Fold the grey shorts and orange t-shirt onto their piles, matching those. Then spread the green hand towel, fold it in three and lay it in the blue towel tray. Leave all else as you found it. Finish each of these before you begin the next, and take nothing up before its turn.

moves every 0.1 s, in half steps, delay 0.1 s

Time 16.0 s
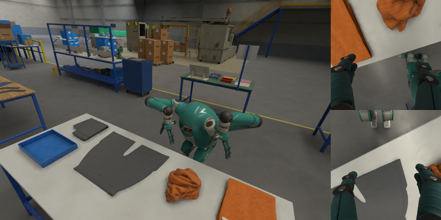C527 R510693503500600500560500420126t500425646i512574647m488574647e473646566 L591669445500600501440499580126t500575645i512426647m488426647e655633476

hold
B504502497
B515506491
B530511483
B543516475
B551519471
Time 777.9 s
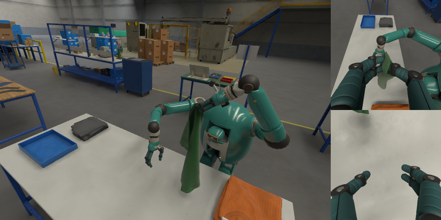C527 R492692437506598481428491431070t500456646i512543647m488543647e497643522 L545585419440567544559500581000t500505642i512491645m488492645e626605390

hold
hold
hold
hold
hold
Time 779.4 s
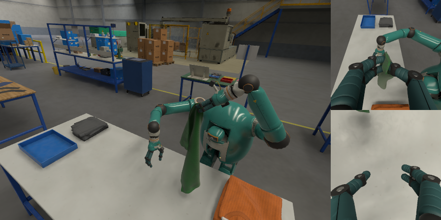C527 R492692437506598481428491431070t500456646i512543647m488543647e497643522 L545585419440567544559500581000t500505642i512491645m488492645e626605390

hold
hold
R500498503497502500500 L499500499496500501500
R499496504496504499500t500501500 L496498496493500504500
R499494507493508496500t500505500i500497500m500497500 L494498494487500507500
R500492508490510496500t500502500i500498500m500498500 L493498493486500509500
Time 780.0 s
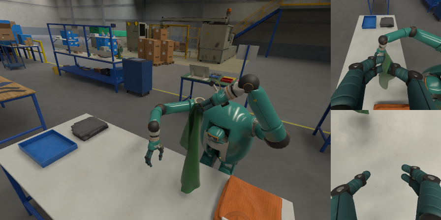C527 R492691438507597478426490433068t500457646i512543647m488543647e496643524 L544585418438567541559506580000t500505642i512491645m488492645e627604390

R500490511489512497500t500506499i500495499m500495499 L491498489483500512500
R500490511487512496500t500501500i500498500m500498500 L490498487480500512500e510492498
R500488511487514496500i500499500m500499500 L490498487480500512500
R500488511487514496500i500499500m500499500 L489496489482500510500
R502488510487514496500 L490496487480500512500
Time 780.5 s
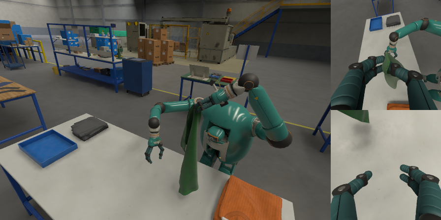C527 R492688440506594466418485444062t500460645i512539647m488539647e495644534 L541584415431567529558525578000t500505642i512491645m488492645e628603390

R502488510487512496500t500501500i500499500m500499500 L489496489480502512500
R502486510487512496500t500505500i500497500m500497500 L490498487482502513500
R502486510486514495500t500502500i500498500m500498500 L490498487482500513500
R500488508486514495500t500506499i500495499m500495499 L490498487480500512500
R500486508487512496500t500501500i500499500m500498500 L489496489480500512500
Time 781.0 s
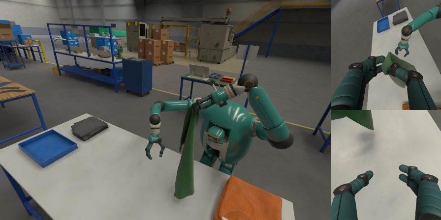C527 R492684443505588454411483457056t500463645i512536647m488537646e494645543 L538584411424563518554545571000t500505642i512491645m488492645e630604389

R502486510487512496500i500499500 L489498489480500512500
R503484508487514496500t500500501 L489498486480500512500
R503486508489514494500i500499500m500499500 L490498487480500512500
R503486508487512496500i500499500m500500501 L490498487480500512500
R503486508487512496500t500504499i500497500m500497500 L490498487483500512500
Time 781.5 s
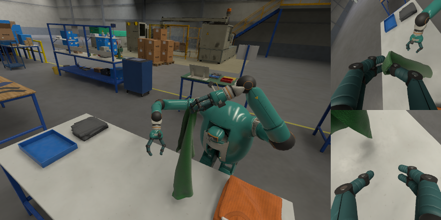C527 R493680445502582443406482471054t500465646i512535647m488535647e495644552 L535583408418556507549563560000t500505641i512491645m488492645e631605388

R504484507487512496500t500501499i500498500m500498500 L489498486483500512500
R503484506486512495500t500505499i500497500m500497499 L487498487480500512500
R503484506484510493500t500499500i500499500m500499500 L487498487479498510500
R502484507482506493500 L489498489480494509500
R503484508482504493500 L489496489482492507500
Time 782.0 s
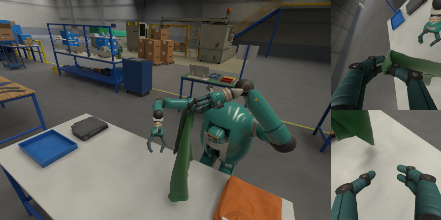C527 R494676446500573432403484482049t500467645i512533647m488533646e496644560 L531582404413548497541577549000t500505641i512491645m488492645e632607387

R503484508480502492500 L489496489482490507500
R506482506480502492500 L489498489482490507500
R503482506479502493500 L487498487482490507500
R504480504479500493500e509496531 L487498487482490507500
R503482506480502492500 L489498489482488507500e501494501
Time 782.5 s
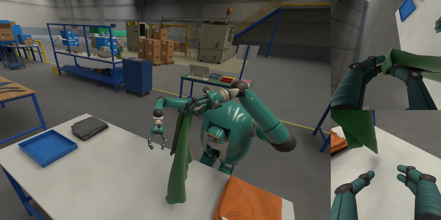C527 R495671448503559419402488487050t500466645i512533647m488533647e499645569 L528581400411541481532587538000t500505641i512491645m488492645e632606387

R504482504480502492500 L489498489480488509500e504494501
R504480504480502492500 L489494489480490509500
R504480504480502492500 L487500487482490507500
R504482504480502492500 L486502486482490507500
R506478503479502493500 L486498489482490507500
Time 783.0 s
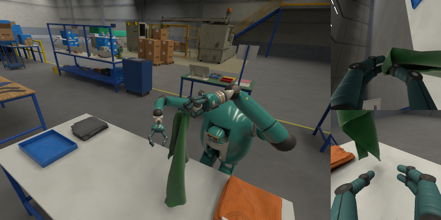C527 R496665448505543410401493491050t500466645i512533647m488533647e501645575 L524581396411529466522595524000t500504641i512491645m488492645e632606387

R507478504479502493500 L486498489482490507500
R507478504480500492500 L487498487482490507500
R507480501480500492500 L487500487483490506500
R506482500483502495500 L490500490485492507500
R504486501487502496500 L491498494487494504500
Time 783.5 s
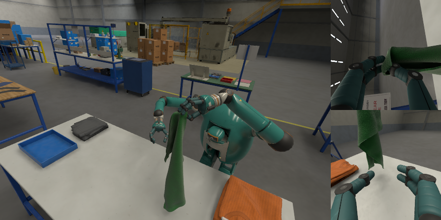C527 R498659449506525403400499493050t500466645i512533647m488533647e503649579 L521580393413517454514599510000t500504641i512491645m488493645e629607388

R501490501490500496500 L494498494492496503500
R500496500 L497498497
L499502499499498501500
L500500500
hold
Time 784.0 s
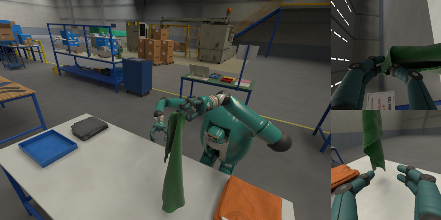C527 R498657449507521402400500493050t500466645i512533647m488533647e504651580 L520580392413513452512599506000t500504641i512491645m488493645e628607388

hold
hold
hold
hold
hold
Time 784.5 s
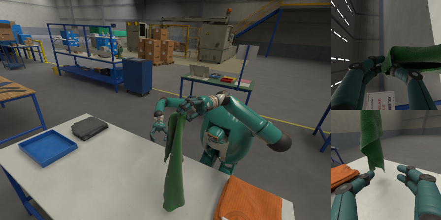C527 R498657449507521402400500493050t500466645i512533647m488533647e504651580 L520580392413513452512599506000t500504641i512491645m488493645e628607388

hold
hold
hold
hold
hold
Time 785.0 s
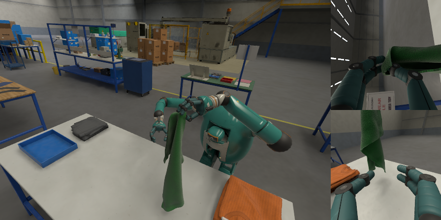C527 R498657449507521402400500493050t500466645i512533647m488533647e504651580 L520580392413513452512599506000t500504641i512491645m488493645e628607388

hold
hold
hold
hold
hold
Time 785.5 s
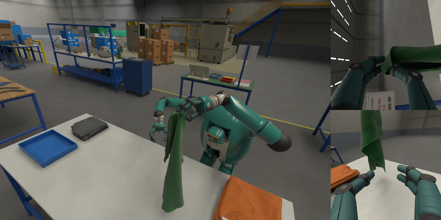C527 R498657449507521402400500493050t500466645i512533647m488533647e504651580 L520580392413513452512599506000t500504641i512491645m488493645e628607388

hold
hold
hold
hold
hold
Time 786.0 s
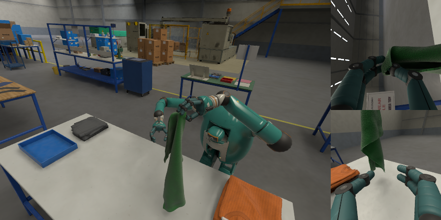C527 R498657449507521402400500493050t500466645i512533647m488533647e504651580 L520580392413513452512599506000t500504641i512491645m488493645e628607388

hold
hold
hold
hold
hold
hold
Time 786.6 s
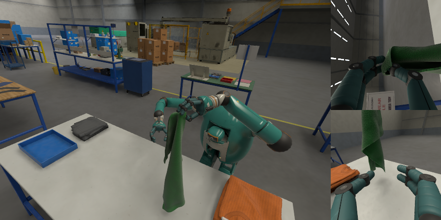C527 R498657449507521402400500493050t500466645i512533647m488533647e504651580 L520580392413513452512599506000t500504641i512491645m488493645e628607388

hold
hold
hold
hold
hold
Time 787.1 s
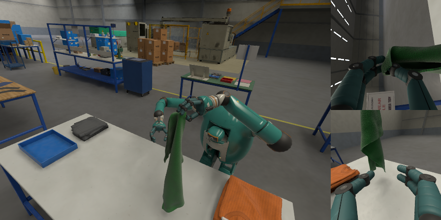C527 R498657449507521402400500493050t500466645i512533647m488533647e504651580 L520580392413513452512599506000t500504641i512491645m488493645e628607388

hold
hold
hold
hold
hold
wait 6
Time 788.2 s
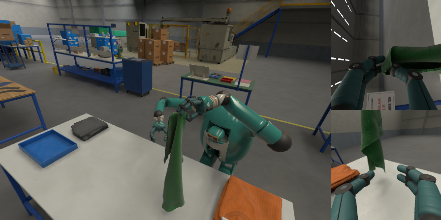C527 R498657449507521402400500493050t500466645i512533647m488533647e504651580 L520580392413513452512599506000t500504641i512491645m488493645e628607388

hold
hold
hold
hold
hold
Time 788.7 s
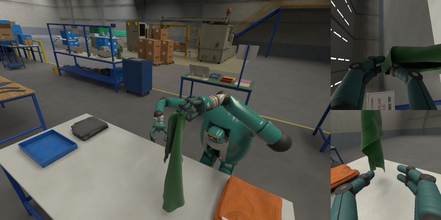C527 R498657449507521402400500493050t500466645i512533647m488533647e504651580 L520580392413513452512599506000t500504641i512491645m488493645e628607388

hold
hold
hold
hold
hold
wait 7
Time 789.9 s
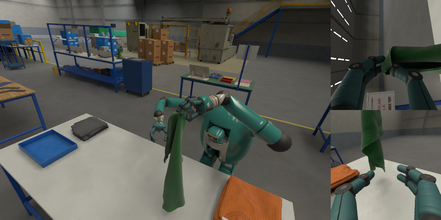C527 R498657449507521402400500493050t500466645i512533647m488533647e504651580 L520580392413513452512599506000t500504641i512491645m488493645e628607388

hold
hold
hold
R501500501 L501500501500504500500
R501498501497496500500 L506500503500508500500
R501498501497494500500 L509500506500510500500
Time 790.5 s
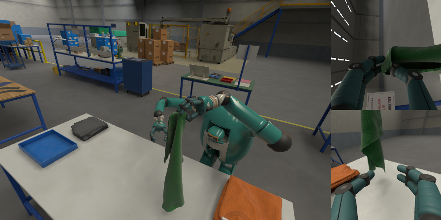C527 R498657449507521402400500493050t500466645i512533647m488533647e504653580 L520580393413513453512599506000t500504641i512491645m488493645e630607387

R501500501496494499500 L509500508500512500500
R501500501496492499500 L510500510499516499500
R501500501496490499500 L513502510500518500500
R501498501496490499500 L514500511500518500500
R501498501496490499500 L513502510500518500500
